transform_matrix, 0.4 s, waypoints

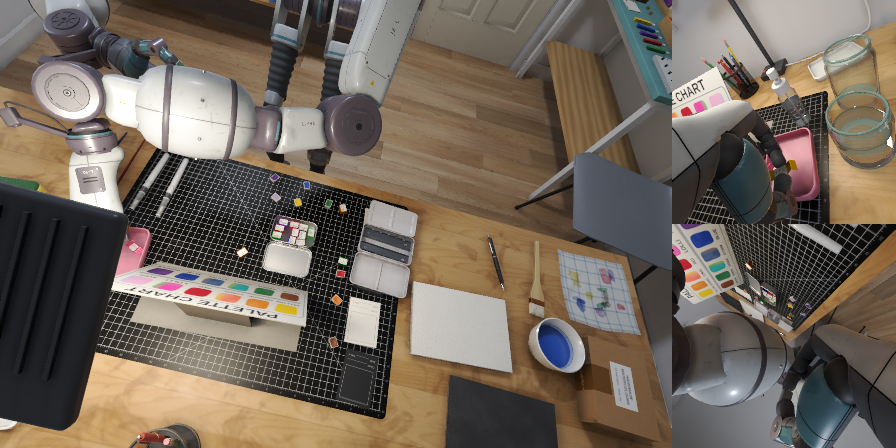R 480 -132 228, 7 77 64, 8 64 -77, 4, tips 24 40 133, 27 74 135, 9 55 79. L 747 -181 43, 3 0 -100, -87 -49 -2, 2, tips 25 -42 133, 27 -72 135, 9 -56 78. Base. Camera 948 178 654, -49 5 -87, -21 96 17
right matrix: 0.995 0.076 0.067 0.480 -0.100 0.636 0.765 -0.132 0.015 -0.768 0.640 0.228; gripper: 0.004; thumb: 0.024 0.040 0.133; index: 0.027 0.074 0.135; middle: 0.009 0.055 0.079
left matrix: 0.486 -0.873 0.031 0.747 -0.874 -0.486 -0.004 -0.181 0.018 -0.025 -1.000 0.043; gripper: 0.002; thumb: 0.025 -0.042 0.133; index: 0.027 -0.072 0.135; middle: 0.009 -0.056 0.078
base: 0.000 0.000 0.000

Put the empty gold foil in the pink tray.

right matrix: 0.995 0.076 0.068 0.480 -0.100 0.634 0.767 -0.131 0.015 -0.770 0.638 0.229; gripper: 0.000; thumb: 0.025 0.046 0.130; index: 0.028 0.068 0.132
left matrix: 0.501 -0.865 0.027 0.747 -0.865 -0.501 0.016 -0.183 0.000 -0.031 -1.000 0.028; gripper: 0.000; thumb: 0.026 -0.050 0.129; index: 0.028 -0.064 0.131
base: 0.000 0.001 -0.001
